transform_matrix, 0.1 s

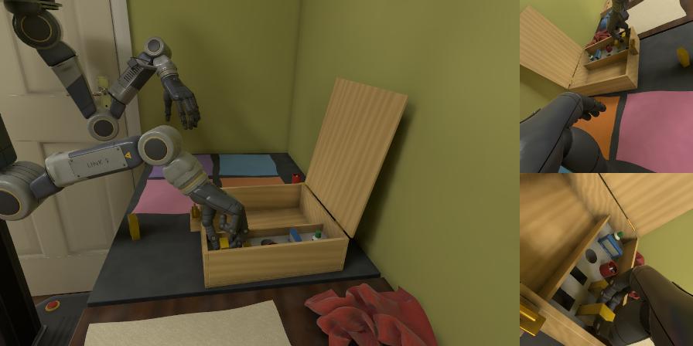R 551 -280 83, 1 -27 -96, 100 4 0, 13, tips 15 31 124, 24 60 125, 6 60 125, -10 43 56, -22 42 51. L 434 182 223, 0 0 -100, -57 82 0, 96, tips 15 12 123, 21 -106 124, 4 -106 125, -13 -107 122, -28 -104 102. Base. Camera 509 -787 469, 19 90 -40, 98 -18 5
right matrix: -0.037 0.999 0.008 0.551 0.961 0.037 -0.274 -0.280 -0.274 -0.003 -0.962 0.083; gripper: 0.013; thumb: 0.015 0.031 0.124; index: 0.024 0.060 0.125; middle: 0.006 0.060 0.125; ring: -0.010 0.043 0.056; little: -0.022 0.042 0.051
left matrix: -0.818 -0.575 -0.003 0.434 -0.575 0.818 -0.003 0.182 0.004 -0.001 -1.000 0.223; gripper: 0.096; thumb: 0.015 0.012 0.123; index: 0.021 -0.106 0.124; middle: 0.004 -0.106 0.125; ring: -0.013 -0.107 0.122; little: -0.028 -0.104 0.102
base: 0.000 0.000 0.000

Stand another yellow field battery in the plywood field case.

right matrix: -0.037 0.999 0.008 0.551 0.961 0.038 -0.275 -0.280 -0.275 -0.002 -0.962 0.081; gripper: 0.000; thumb: 0.016 0.046 0.120; index: 0.023 0.052 0.123; middle: 0.005 0.052 0.122; ring: -0.010 0.044 0.055; little: -0.021 0.042 0.051
left matrix: -0.818 -0.575 -0.003 0.434 -0.575 0.818 -0.003 0.182 0.004 0.000 -1.000 0.223
